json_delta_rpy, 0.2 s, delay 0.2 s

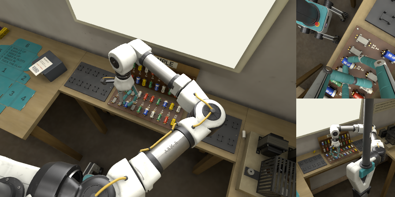R 465 -113 29, -17 2 -98, 97 -16 -17, 39, tips 0 53 154, 11 6 199, -11 6 200. Base. Camera 95 -335 873, 45 13 -88, 24 -97 -2

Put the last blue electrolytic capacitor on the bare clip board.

{"arm": {"grip": 0.34, "index": {"index_x": 6.0, "index_y": 3.0, "index_z": 0.0}, "middle": {"middle_x": -6.0, "middle_y": 3.0, "middle_z": 0.0}}}
